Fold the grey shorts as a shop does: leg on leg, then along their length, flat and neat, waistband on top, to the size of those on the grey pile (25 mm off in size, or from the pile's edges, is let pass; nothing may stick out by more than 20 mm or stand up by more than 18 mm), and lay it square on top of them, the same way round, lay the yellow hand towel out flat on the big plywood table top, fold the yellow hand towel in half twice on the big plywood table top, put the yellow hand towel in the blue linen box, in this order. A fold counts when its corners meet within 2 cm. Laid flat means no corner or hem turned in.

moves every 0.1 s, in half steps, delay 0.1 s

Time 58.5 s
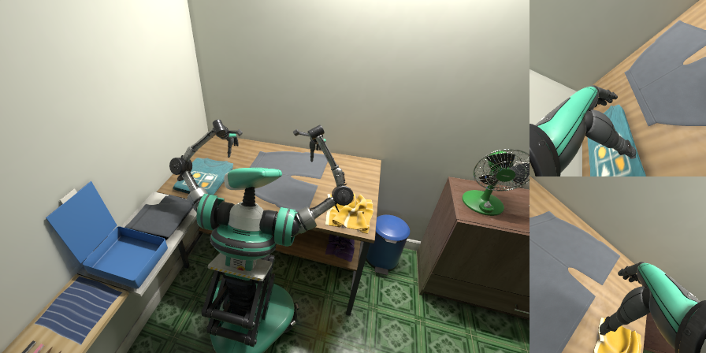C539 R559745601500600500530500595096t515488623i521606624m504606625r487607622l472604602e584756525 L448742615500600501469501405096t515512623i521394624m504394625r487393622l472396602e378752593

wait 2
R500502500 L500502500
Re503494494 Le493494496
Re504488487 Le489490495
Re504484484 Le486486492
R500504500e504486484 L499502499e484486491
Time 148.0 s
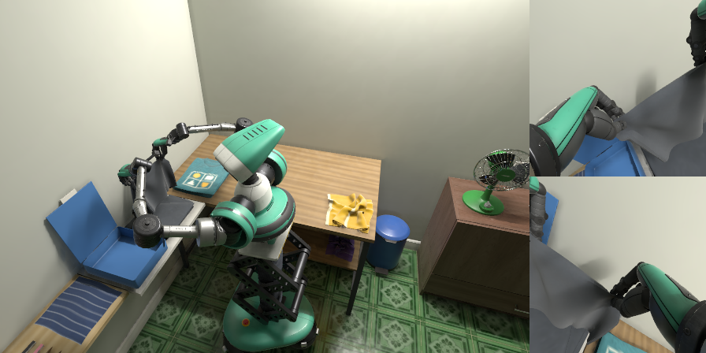C539 R353732585472596497407474525003t513535624i522551626m504555625r487548622l472549609e465712618 L335731540482596522584526453001t517465624i522448626m504449625r487452622l472451609e386710436

hold
hold
hold
hold
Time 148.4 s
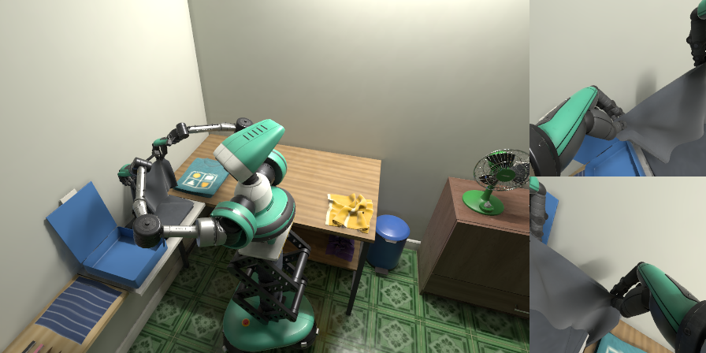C539 R353732585472596497407474525003t513535624i522551626m504555625r487548622l472549609e465712618 L335731540482596522584526453001t517465624i522448626m504449625r487452622l472451609e386710436

hold
hold
hold
hold
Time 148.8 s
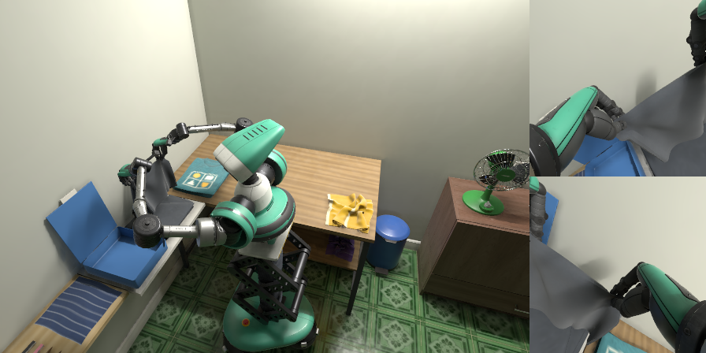C539 R353732585472596497407474525003t513535624i522551626m504555625r487548622l472549609e465712618 L335731540482596522584526453001t517465624i522448626m504449625r487452622l472451609e386710436

hold
hold
hold
hold
hold
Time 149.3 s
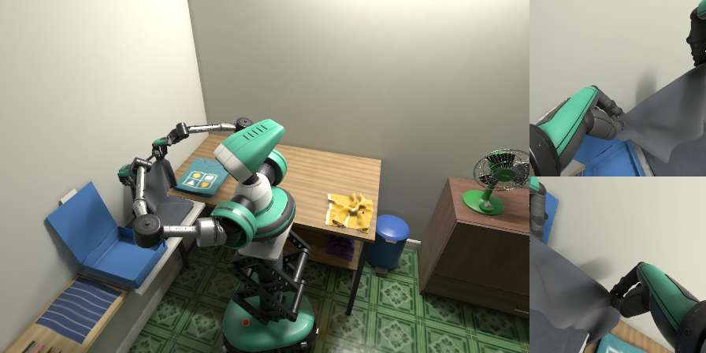C539 R353732585472596497407474525003t513535624i522551626m504555625r487548622l472549609e465712618 L335731540482596522584526453001t517465624i522448626m504449625r487452622l472451609e386710436

hold
hold
R497500500501500501500 L497500500501500501500
R493502502502500504500 L493502502502500504500
R489506503502500507500 L487506502503498506500
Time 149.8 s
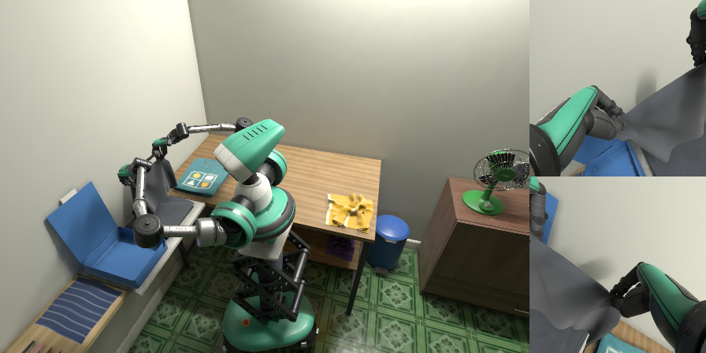C539 R353732585471596497407473525003t513535624i522551626m504555625r487548622l472549609e465712618 L335731540482596522584527453001t516465624i522448626m504449625r487452622l472451609e386710436

R485508505502498507500 L484508502504498507500
R478510506502498510500 L480510503505498510500
R473510505505500513500 L476512502506498511500
R472512506505500513500 L475512504507500513500
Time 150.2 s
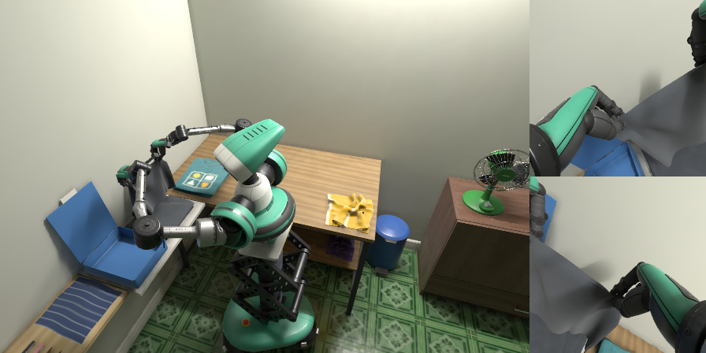C539 R348734586465594498409467524003t513535624i522551626m504555626r487548622l472549609e464714618 L331733541476594524583533455001t516465624i522448626m504449625r487452622l472451609e385713436

R472514506503500514500 L475514504507500513500
R473514508503500514500 L473512505507498513500
R475514506503500514500 L473514505507498513500
R475512506503500514500 L476512505507498513500
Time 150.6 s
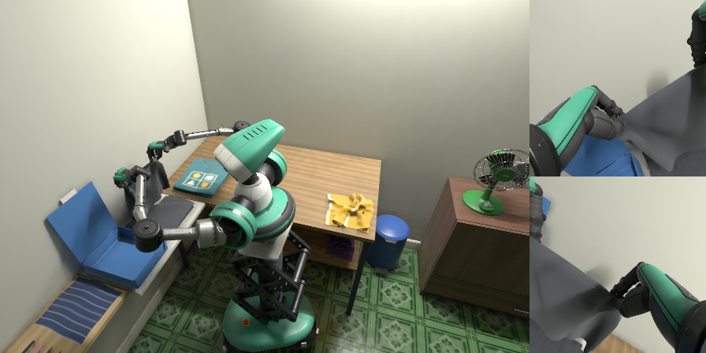C539 R342738587457590500412458523003t513535624i522551626m504555626r487548622l472549609e462718618 L324736542468590529580542457001t516465624i522448626m504449625r487452622l472451609e385716436

R473512505503498514500 L475514504507498513500
R472512506506498514500 L475514504507498513500
R472514506505500513500 L473514505506498511500e497510506
R473512508503500514500e489512495 L475512506505498513500
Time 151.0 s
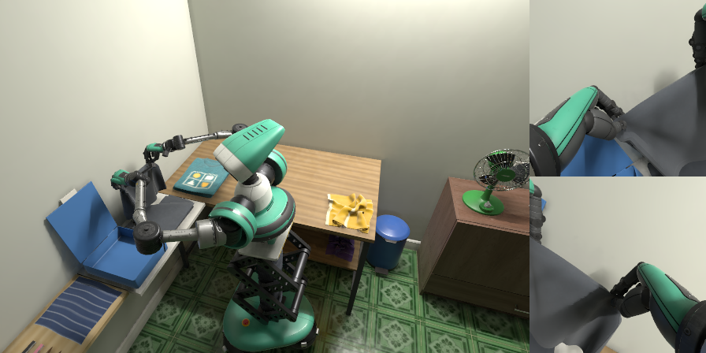C539 R335740589448585503417449521003t512535624i522551626m504555626r487548622l472549609e459721617 L319739544460585533576551461001t516465624i522448626m504449625r487452622l472451609e384719437

R475512506503500514500 L476512505506498514500
R478508506503500514500 L480510503506498511500
R482510505502500510500 L483512503506498508500
R486504503502500507500 L486506503504498507500
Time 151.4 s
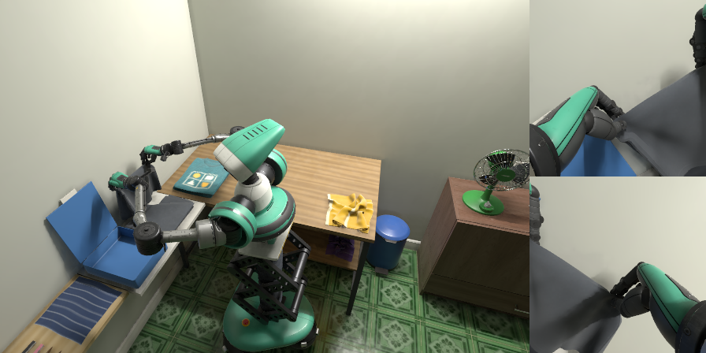C539 R330743590441580504422441520003t512535624i522551626m504555626r487548622l472549609e457724616 L313742545452581535572559464001t516465624i522448626m504449625r487452622l472451609e383722438

R490504502503500506500 L490504502503500506500
L496498499
hold
R503498500
